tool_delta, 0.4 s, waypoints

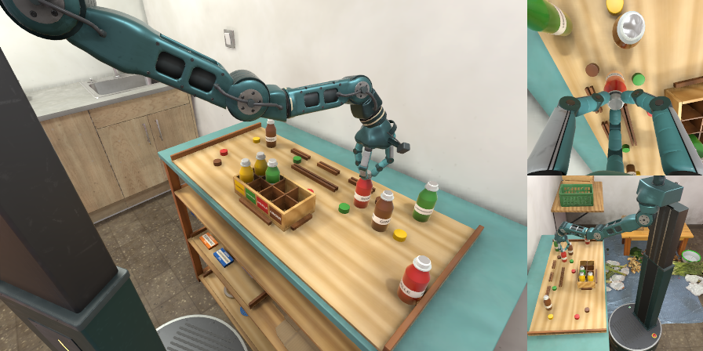R 275 446 648, 0 100 0, -100 0 10, 20, tips 0 -18 152, 17 10 152, -16 9 151. Base. Camera 577, -2 57 82, 100 4 0

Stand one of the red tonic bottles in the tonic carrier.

R504530471500500500485t500512494i484491493m513493493 B500500500
